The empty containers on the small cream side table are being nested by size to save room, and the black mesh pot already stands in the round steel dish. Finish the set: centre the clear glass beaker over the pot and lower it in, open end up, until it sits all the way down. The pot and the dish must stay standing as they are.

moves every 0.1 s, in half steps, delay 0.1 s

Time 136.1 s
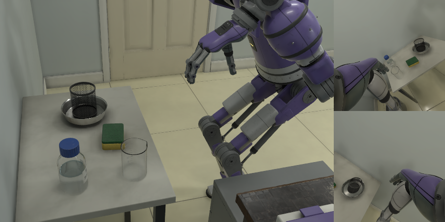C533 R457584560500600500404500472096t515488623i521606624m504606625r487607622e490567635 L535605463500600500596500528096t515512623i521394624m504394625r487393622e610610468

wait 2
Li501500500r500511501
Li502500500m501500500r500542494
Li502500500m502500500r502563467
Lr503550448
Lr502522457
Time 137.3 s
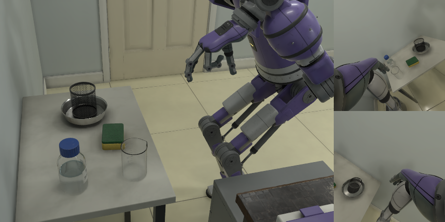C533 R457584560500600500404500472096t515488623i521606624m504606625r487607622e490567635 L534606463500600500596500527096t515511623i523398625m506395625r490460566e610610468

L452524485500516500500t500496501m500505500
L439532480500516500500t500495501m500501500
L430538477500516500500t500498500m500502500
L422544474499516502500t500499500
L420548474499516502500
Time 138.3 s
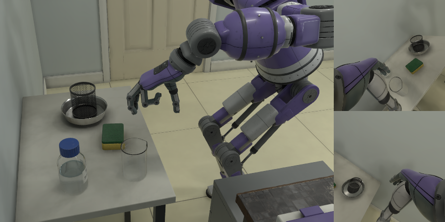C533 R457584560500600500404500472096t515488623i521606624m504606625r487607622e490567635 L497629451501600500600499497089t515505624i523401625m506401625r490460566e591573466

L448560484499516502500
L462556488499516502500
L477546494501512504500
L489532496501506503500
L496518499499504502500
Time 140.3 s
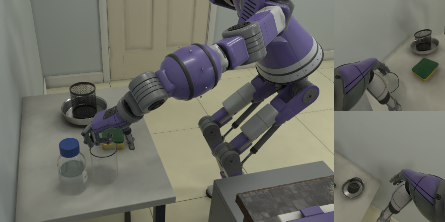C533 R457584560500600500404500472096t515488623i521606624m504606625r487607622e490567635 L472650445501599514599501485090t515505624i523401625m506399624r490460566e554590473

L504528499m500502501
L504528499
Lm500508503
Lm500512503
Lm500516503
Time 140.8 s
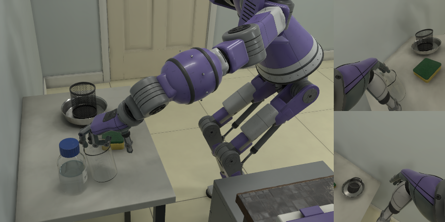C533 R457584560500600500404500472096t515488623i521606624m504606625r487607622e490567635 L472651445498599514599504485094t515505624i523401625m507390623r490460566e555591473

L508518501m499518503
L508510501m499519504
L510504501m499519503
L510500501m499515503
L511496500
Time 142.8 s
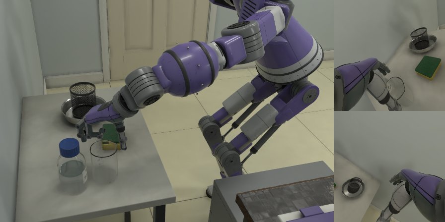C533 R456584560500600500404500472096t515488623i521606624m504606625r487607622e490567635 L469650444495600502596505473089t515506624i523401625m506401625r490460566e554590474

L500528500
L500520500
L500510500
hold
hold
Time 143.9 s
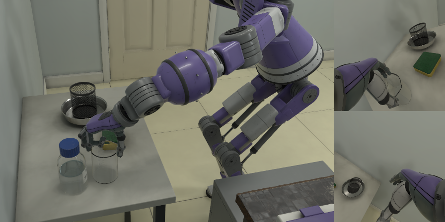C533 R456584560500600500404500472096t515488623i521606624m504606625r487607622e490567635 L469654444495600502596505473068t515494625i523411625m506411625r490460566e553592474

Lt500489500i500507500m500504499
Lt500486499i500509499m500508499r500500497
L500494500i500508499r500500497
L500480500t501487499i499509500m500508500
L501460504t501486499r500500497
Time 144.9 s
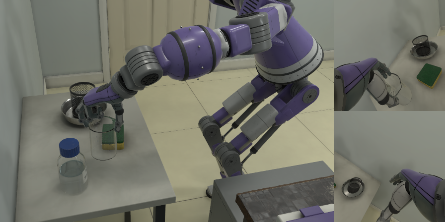C533 R457584560500600500404500472096t515488623i521606624m504606625r487607622e490567635 L467633451495600502597505475063t515492624i523414625m506414625r490458557e558580472

L468444578500494500500r500499499
L466460583500494500500
L465472587500494500500
L463480591500494500500
L461488592500494500500
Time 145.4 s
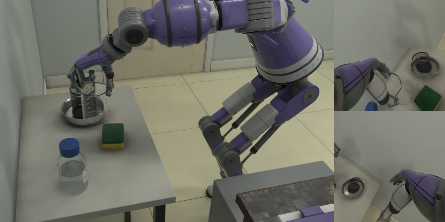C533 R457584560500600500404500472096t515488623i521606624m504606625r487607622e490567635 L457623474495600501598505481063t515492624i523414625m506414625r490457556e556568476

L461492592500492500500e466460537
L463496593500492500500e463466538
L465498592502494501500e463484531
L465500587502494501500e463498527
L467502582500494500500e463502527
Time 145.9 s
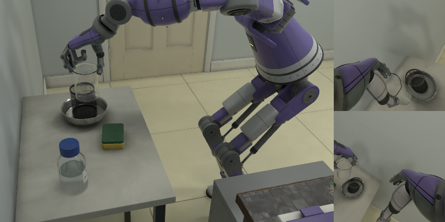C533 R457584560500600500404500472096t515488623i521606624m504606625r487607622e490567635 L446622502495600501599505488063t515492624i523414625m506414625r490457556e546562486

L472502573500494500500e467510522
L477502560500494500500e475526510
L484504543500494500500e478536501
L489500526e486532497
L493500514e492524497
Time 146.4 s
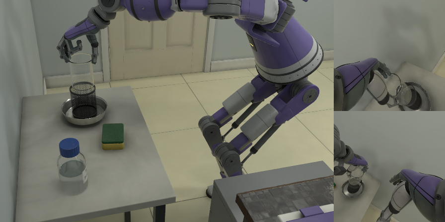C533 R456584560500600500404500472096t515488623i521606624m504606625r487607622e490567635 L442622514495600501600505493063t515492624i523414625m506414625r490457556e539568489

L498500506
hold
hold
hold
L497504503498502499500e496510501
L496508505496502499500e494518500
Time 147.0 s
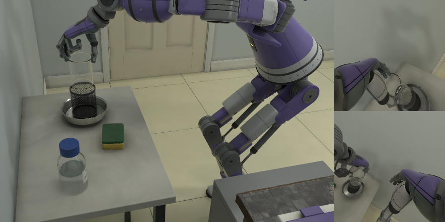C533 R457584560500600500404500472096t515488623i521606624m504606625r487607622e490567635 L441623515495600500600505492063t515492624i523414625m506414625r490457556e539570488

L497514503496502499500e496518499
L500518500e497516497
L500524500e499512497
L500530500
L500540500
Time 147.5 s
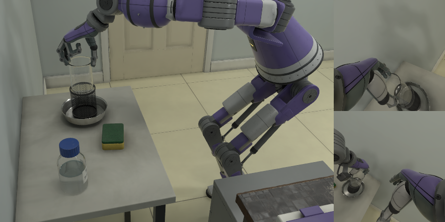C533 R457584560500600500404500472096t515488623i521606624m504606625r487607622e490567635 L441628515496600498600504491063t515492624i523414625m506414625r490457556e537575488

L500546500
L500542500
L500538500
L501534498
L498528499
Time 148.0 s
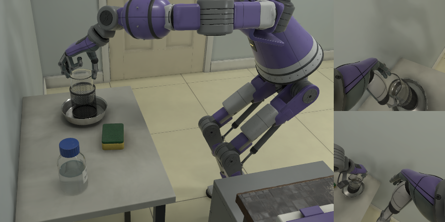C533 R456584560500600500404500472096t515488623i521606624m504606625r487607622e490567635 L441639515496600498600504491063t515492624i523414625m506414625r490457556e536579488

L500524500
L500520500
L501516498e499512497
L500510500e501514498
L500504500
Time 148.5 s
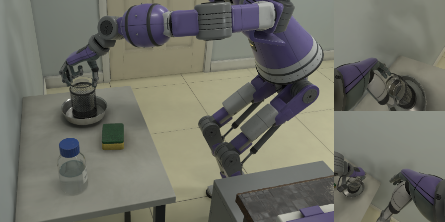C533 R456584560500600500404500472096t515488623i521606624m504606625r487607622e490568635 L441645515496600499600504491063t515492624i523414625m506414625r490457556e536582488

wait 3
L500500500t500489500i499506500m501505499
Lt500496500i500502500m500502500
Lt500501500i500499500m500499500
Lt500501500i500499500
Lt500502500i500498500m500498500
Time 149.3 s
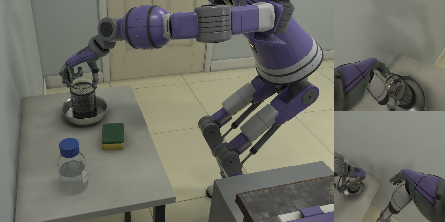C533 R456584560500600500404500472096t515488623i521606624m504606625r487607622e490568635 L441645515496600498600504491067t516495624i524412625m506413625r490457556e536582488

L500500500t500502500i500497500m500497500
Lt500505500i500494500m500494500r500501502
Lt500505500r500501505
Lr500501505
Lr500501506
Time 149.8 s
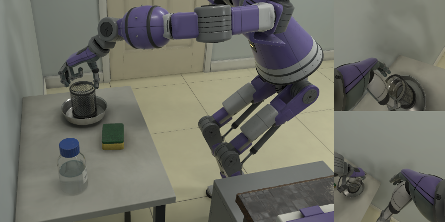C533 R456584560500600500404500472096t515488623i521606624m504606625r487607622e490568635 L441645515496600498600504491078t515500625i524406625m506407625r490458560e536582488

L500498500r500501505
L500490500r500501504
L500476500
L504458499r500500501
L511444498
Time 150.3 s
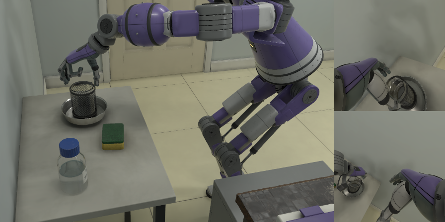C533 R456584560500600500404500472096t515488623i521606624m504606625r487607622e490568635 L441640515496600498600504491079t515500624i524406625m506407625r490460566e537580487

L521434495
L532430494
L543436492
L548450492
L543466492
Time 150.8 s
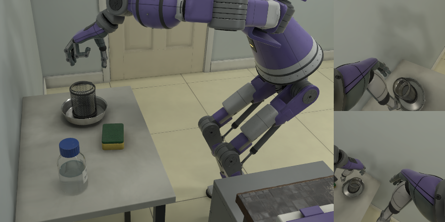C533 R457584560500600500404500472096t515488623i521606624m504606625r487607622e490568635 L452622513495600498599505491079t515500624i524406625m506407625r490460566e546571482

L537476492
L521488495
L506498500
L500500500500500500500
hold
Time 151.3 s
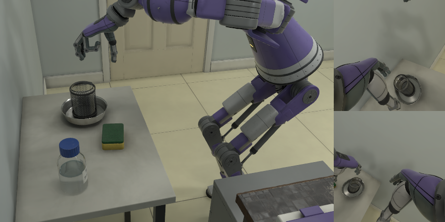C533 R456584560500600500404500472096t515488623i521606624m504606625r487607622e490568635 L456620512495600498600504491079t515500624i524406625m506407625r490460566e550570479

L500500500
hold
hold
hold
hold
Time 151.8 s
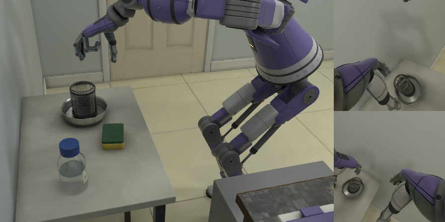C533 R457584560500600500404500472096t515488623i521606624m504606625r487607622e490568635 L456620512495600498600504491079t515500624i524406625m506407625r490460566e550570479

done
